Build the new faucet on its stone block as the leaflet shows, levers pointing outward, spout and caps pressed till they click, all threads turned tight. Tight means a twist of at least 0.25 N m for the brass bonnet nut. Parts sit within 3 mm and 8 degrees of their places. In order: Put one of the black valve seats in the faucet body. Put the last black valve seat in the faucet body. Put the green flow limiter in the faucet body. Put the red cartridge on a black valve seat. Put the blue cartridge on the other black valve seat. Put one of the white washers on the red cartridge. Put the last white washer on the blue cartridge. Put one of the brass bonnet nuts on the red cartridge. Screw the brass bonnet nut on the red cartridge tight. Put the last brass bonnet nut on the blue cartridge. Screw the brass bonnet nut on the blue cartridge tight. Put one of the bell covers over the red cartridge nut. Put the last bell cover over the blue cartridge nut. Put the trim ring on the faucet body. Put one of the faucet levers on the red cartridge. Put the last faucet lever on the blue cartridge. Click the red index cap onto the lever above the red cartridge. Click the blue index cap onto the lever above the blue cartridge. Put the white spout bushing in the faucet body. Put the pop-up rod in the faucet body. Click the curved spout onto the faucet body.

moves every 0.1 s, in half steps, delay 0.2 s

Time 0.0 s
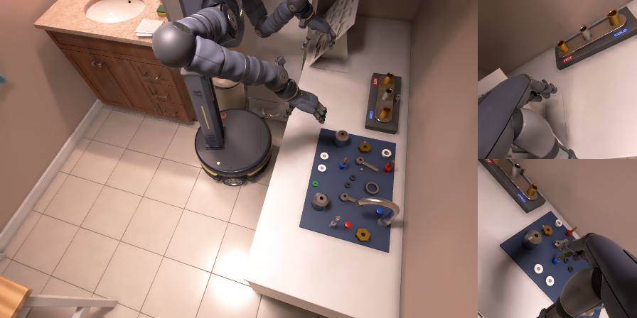C561 R541695398500600500600500497096t515488623i521606624m504606625r487607622l472604602e457598375 L566702493500600500400500503096t515512623i521394624m504394625r487393622l472396602e512710543

hold
R500494500 L500494500
R500482500e500482500 L500482500e500482500
R500466500e500466497 L500466500e498464501
R498452501e500454500 L498452501e500454500
R498446501e500444507 L498446501e505452496
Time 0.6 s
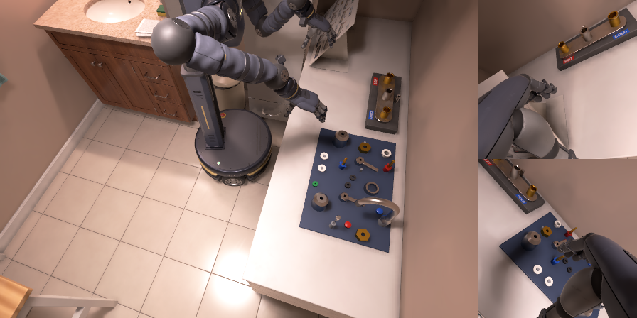C561 R541692398500600500600500497096t515488623i521606624m504606625r487607622l472604602e457596375 L566699493500600500400500503096t515512623i521394624m504394625r487393622l472396602e513709542

R500448500e499448506 L501448502e505454496
R500456500e501456502 L501456502e502458499
R501460502e502462499 L500462500e498460501
R500464500e502464496 L500464500e497460502
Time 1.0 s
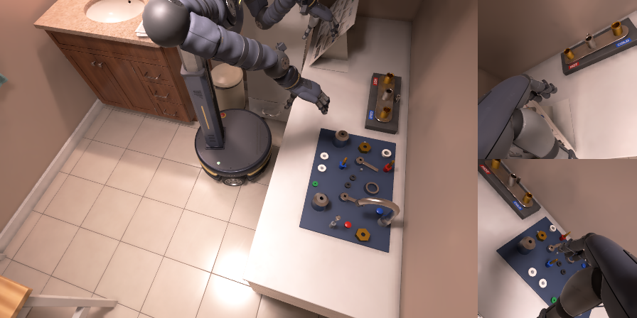C561 R541681398500600500600500497096t515488623i521606624m504606625r487607622l472604602e457585376 L566688493500600500400500503096t515512623i521394624m504394625r487393622l472396602e513698542

R500474500e500476490 L500474500e492466506
R500488500 L500488500
hold
hold
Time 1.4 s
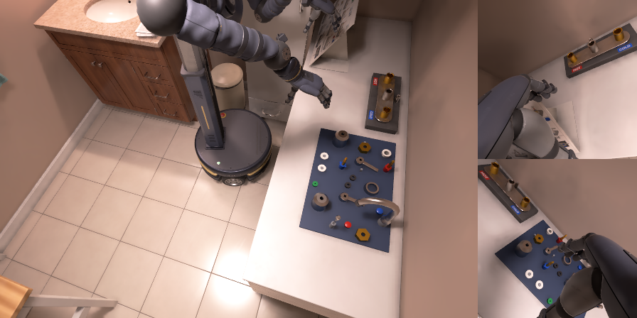C561 R541675398500600500600500497096t515488623i521606624m504606625r487607622l472604602e457578375 L566681493500600500400500503096t515512623i521394624m504394625r487393622l472396602e512690543

hold
hold
hold
Le512496513
Le520492520
